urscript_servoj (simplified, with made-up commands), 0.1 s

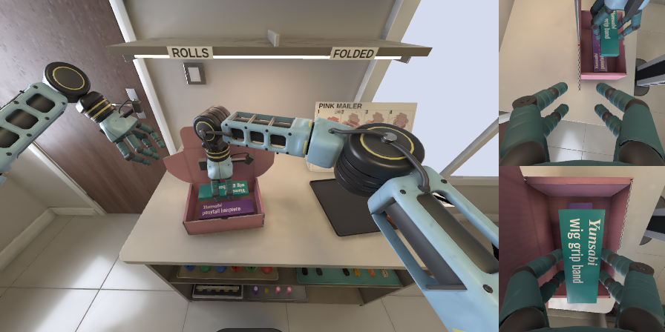R joints 102 -3 -97 66 -76 87 61, 478 81 128, 0 0 -100, -99 -13 0, 46, tips 19 -31 130, 19 31 131, -19 31 131, -19 -31 131. L joints 89 57 -67 75 111 -98 31, 535 287 227, 4 -50 -87, -99 -12 2, 39, tips 18 28 131, 19 -28 131, -19 -28 131, -19 28 131. Torso joints 616. Base. Head 0 41. Camera 138 2 524, 75 0 -66, 0 -100 0
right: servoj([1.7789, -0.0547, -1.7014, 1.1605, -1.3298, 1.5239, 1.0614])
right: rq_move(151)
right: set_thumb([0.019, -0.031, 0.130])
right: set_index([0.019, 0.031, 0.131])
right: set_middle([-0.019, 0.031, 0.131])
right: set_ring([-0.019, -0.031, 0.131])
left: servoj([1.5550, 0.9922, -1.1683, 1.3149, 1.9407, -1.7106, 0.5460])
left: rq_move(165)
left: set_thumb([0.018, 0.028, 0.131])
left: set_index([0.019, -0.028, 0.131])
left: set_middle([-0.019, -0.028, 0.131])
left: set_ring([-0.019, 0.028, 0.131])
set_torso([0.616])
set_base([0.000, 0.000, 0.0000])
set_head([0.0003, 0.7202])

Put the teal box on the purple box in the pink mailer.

right: servoj([1.7457, -0.0573, -1.7255, 1.1618, -1.3507, 1.4895, 1.0622])
right: rq_move(185)
right: set_thumb([0.019, -0.019, 0.128])
right: set_index([0.019, 0.012, 0.126])
right: set_middle([-0.019, 0.013, 0.126])
right: set_ring([-0.019, -0.012, 0.126])
left: servoj([1.5552, 0.9916, -1.1684, 1.3138, 1.9405, -1.7109, 0.5458])
left: rq_move(167)
left: set_thumb([0.018, 0.027, 0.131])
left: set_index([0.019, -0.027, 0.130])
set_base([0.000, 0.000, -0.0002])
set_head([0.0029, 0.7213])
